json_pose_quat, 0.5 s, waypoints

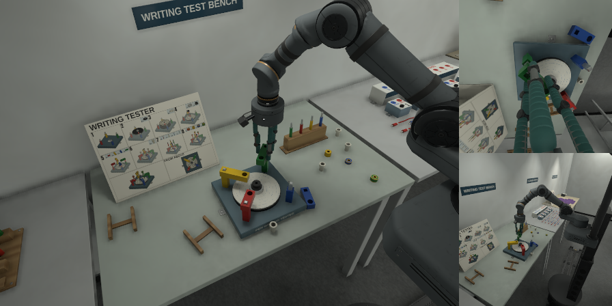R 599 173 146, 0 1 -100, -71 -71 0, 41. Base. Camera -19 559 786, 70 -28 -66, -43 -90 -7
{"arm": {"position": [0.599, 0.173, 0.146], "rotation": [0.002, -0.923, 0.384, 0.002], "gripper": 0.041}, "base": [0.000, 0.000, 0.000]}

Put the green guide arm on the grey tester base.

{"arm": {"position": [0.599, 0.174, 0.135], "rotation": [0.002, -0.921, 0.391, 0.002], "gripper": 0.034}}
